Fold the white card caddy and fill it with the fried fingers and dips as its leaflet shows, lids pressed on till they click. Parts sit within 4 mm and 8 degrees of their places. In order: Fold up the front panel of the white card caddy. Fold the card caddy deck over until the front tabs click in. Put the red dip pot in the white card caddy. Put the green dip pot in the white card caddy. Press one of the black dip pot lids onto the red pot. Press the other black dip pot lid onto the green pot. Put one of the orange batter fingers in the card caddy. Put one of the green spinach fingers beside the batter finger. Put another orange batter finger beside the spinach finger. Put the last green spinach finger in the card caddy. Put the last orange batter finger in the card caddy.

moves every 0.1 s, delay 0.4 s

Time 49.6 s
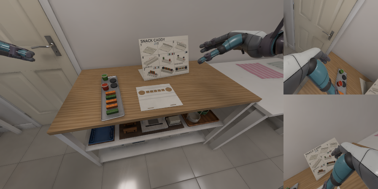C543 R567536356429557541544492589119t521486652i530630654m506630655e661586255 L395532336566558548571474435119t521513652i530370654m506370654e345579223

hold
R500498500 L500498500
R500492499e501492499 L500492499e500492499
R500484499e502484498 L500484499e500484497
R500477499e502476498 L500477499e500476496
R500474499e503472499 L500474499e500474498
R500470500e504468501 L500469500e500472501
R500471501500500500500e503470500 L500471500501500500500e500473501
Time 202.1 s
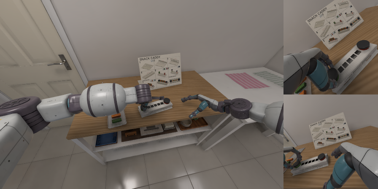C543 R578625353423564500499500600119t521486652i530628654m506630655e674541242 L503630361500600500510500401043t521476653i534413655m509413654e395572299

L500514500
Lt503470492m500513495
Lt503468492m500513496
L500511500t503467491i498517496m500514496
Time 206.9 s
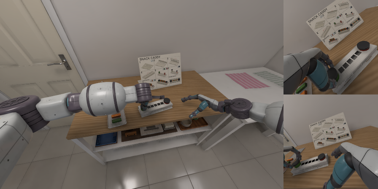C543 R578625353423564500499500600119t521486652i530628654m506630655e674541241 L503628361500600500510500401042t521475653i535413655m508413654e394571300

Lt502475494m500511496
hold
hold
hold
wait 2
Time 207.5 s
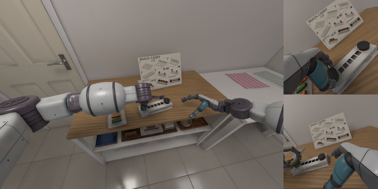C543 R578625353423564500499500600119t521486652i530628654m506630655e674541241 L503628361500600500510500401042t521475653i535413655m509413654e394571300

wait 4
L500505500
L500509500t502481497i498510498m500509498
L500509500t501494499i499503499m500503499
Lt500501500i500499500m500499500
hold
Li500499500m500499500
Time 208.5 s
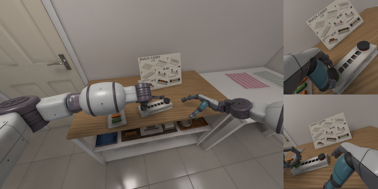C543 R578625353423564500499500600119t521486652i530628654m506630655e674541241 L503629361500600500510500401042t521475653i535413655m509413654e395571299

Lt500500499i500499500m500499500
Lt500502500i500497500m500497500
Lt500505500i500492500m500493500
Li499494500m500494500
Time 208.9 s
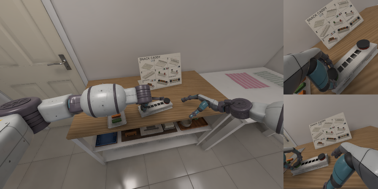C543 R578625353423564500499500600119t521486652i530628654m506630655e674541242 L503631361500600500510500401046t521478653i535412655m509412654e395572299

Lt500501500
L500498500t501498500
L500489500
L500478500e498487503
L500472500e498483504
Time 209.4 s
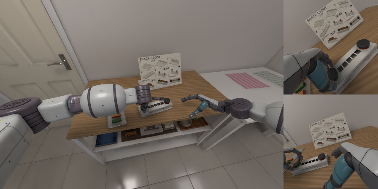C543 R578625353423564500499500600119t521486652i530628654m506630655e674541241 L503631361500600500510500401056t521481653i534405655m509406654e395572299

L500472500e498484504
L500483500e499491502
hold
L500500500
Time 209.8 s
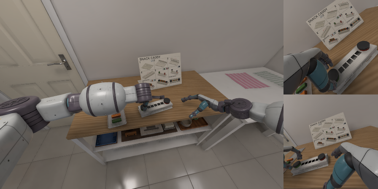C543 R578625353423564500499500600119t521486652i530628654m506630655e674541241 L503627361500600500510500401055t521480653i534404655m509405654e394570299

hold
hold
hold
hold
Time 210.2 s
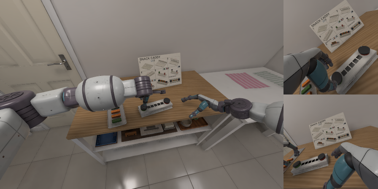C543 R578625353423564500499500600119t521486652i530628654m506630655e674541242 L503619361500600500510501401055t522479653i534404655m509404654e394566301

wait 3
Lt500502501i500497501m500503499
Lt500511502i497486502m499519489
Lt500523501i492475500m498534469
Lt500527499i492476499m500536448
Lt500524497i493480496m502522455
Li495490497m501505475
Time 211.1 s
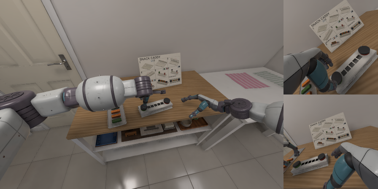C543 R578625353423564500499500600119t521486652i530628654m506630655e674541241 L503620361500600500510500401055t521480653i534404655m509405654e394566301

Li496495498m500503491
Lm500500494
hold
hold
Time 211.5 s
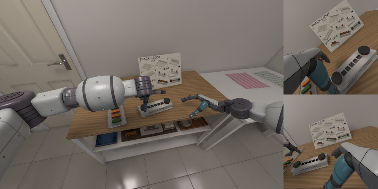C543 R578625353423564500499500600119t521486652i530628654m506630655e674541241 L503620361500600500510500401078t521508654i525376655m509445605e394566301

hold
hold
hold
hold
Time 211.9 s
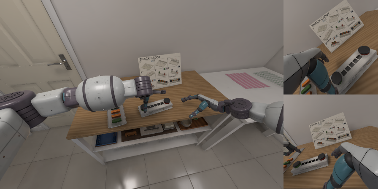C543 R578625353423564500499500600119t521486652i530628654m506630655e674541241 L503620361500600500510500401086t521514652i521371653m508446593e394566301

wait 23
L493500502500500498500t500494501i500501500
L486501503500499497500t500490501i500504501
L481501503501498496500t500488501i500507502
L479501503501498496500t500489500i500509501
L475501504501497495500t500489500i500511501e476502483
L472502505501497494500t500489500i500511500e473503479
L469502506502497493500t500489500i500510500e471504476
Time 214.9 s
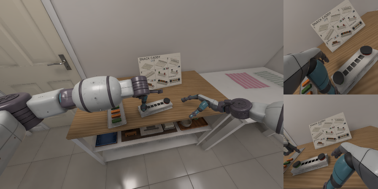C543 R578625353423564500499500600119t521486652i530628654m506630655e674541241 L500620362502600500511500401077t521506653i521373653m508445593e391567299

L467502506502497493500t500489500i500511500e471505474
L467502506501496493500t500489500i500511500e472505474
L467502506501496493500t500489500i500511500e473505473
L467503506501497493500t500491500i500511500e475505473
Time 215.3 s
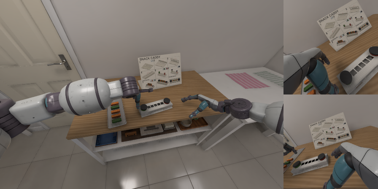C543 R578625353423564500499500600119t521486652i530628654m506630655e674541241 L490620364509600502515501401057t522493653i522387655m508445593e382568292

L467502506502497493500t500491500i500511500e475503472
L467502506502497493500t500492500i501511500
L467503505502496493500t500492500i501511500
L467503505501496493500t500496500i500503500
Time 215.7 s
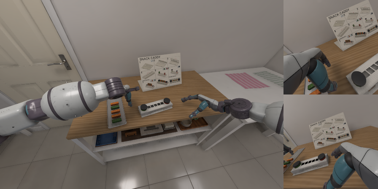C543 R578625353423564500499500600119t521486652i530628654m506630655e674541241 L477621366519598505520501402037t522480653i522401655m508445593e371570282

L468504505501497494500t501494499i501508499m500500499
L469505506502497494500t500502500i500501500m500500501e484500477
L470505506502497494500t500499500i501504500m500500501
L471506505501497495500t500498501m500500501
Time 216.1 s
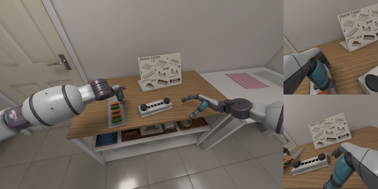C543 R578625353423564500499500600119t521486652i530628654m506630655e674541241 L464622369528596508525501403021t521470653i523414655m508445592e362571271

L473507505501498496500i500502500
L475510504501498496500t501491498i501509498m500500499
L476511504501498497500t501480494i503521494m500501496
L478511504501499497500t499500500i499499500m500501500
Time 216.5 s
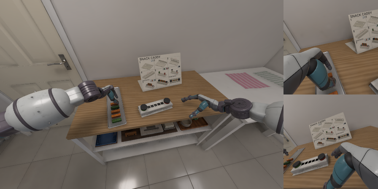C543 R578625353423564500499500600119t521486652i530628654m506630655e674541241 L451624371536593511528501404018t522469653i523417655m508446593e355572261

L479512504501499498500t499506502m500500501e494499489
L481512504
L483512504500499499500i499495501
L485513503
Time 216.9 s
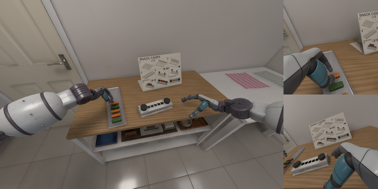C543 R578625353423564500499500600119t521486652i530628654m506630655e674541241 L442627373540591513531500405000t523455650i525431651m508446591e351573254

L487511502
L492507501
hold
hold
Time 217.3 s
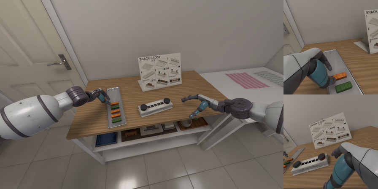C543 R578625353423564500499500600119t521486652i530628654m506630655e674541241 L434632375541590514532500405013t521465653i523419654m508446593e350573250

hold
hold
hold
hold
